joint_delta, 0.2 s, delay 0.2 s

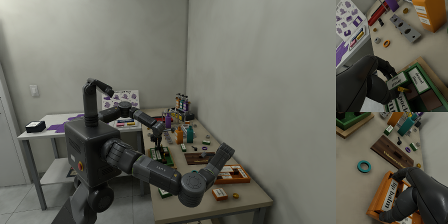R joints 56 70 -46 83 102 -67 -45, 501 -419 50, 1 1 -100, 67 74 1, 83, tips 14 -1 124, 23 96 125, 7 97 126, -10 43 56, -22 41 51. L joints 100 5 -105 90 73 -106 136, 477 25 52, -4 3 -100, -58 -82 0, 24, tips 15 -26 124, 24 -65 125, 6 -65 125, -11 -43 56, -22 -42 51. Torso joints 269. Base. Camera -330 -857 719, 68 66 -32, 69 -72 0

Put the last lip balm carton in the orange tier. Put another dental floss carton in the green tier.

R494502500500502504495486t501513501i500493501m500494500r500500500l501499501 L498495500490498502496486t501490498i499506499m500505498r500501500l501501500 B500500500
